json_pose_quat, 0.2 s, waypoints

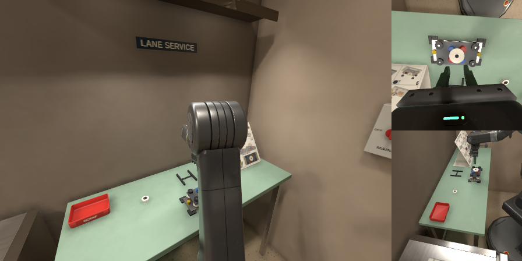R 529 173 148, 0 0 -100, -83 56 0, 33. Base. Camera -80 28 606, 90 27 -35, 29 -96 0
{"arm": {"position": [0.529, 0.173, 0.148], "rotation": [0.000, -0.470, 0.882, 0.001], "gripper": 0.033}, "base": [0.000, 0.000, 0.000]}

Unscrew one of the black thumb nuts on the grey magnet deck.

{"arm": {"position": [0.529, 0.174, 0.142], "rotation": [0.000, -0.408, 0.913, 0.001]}}
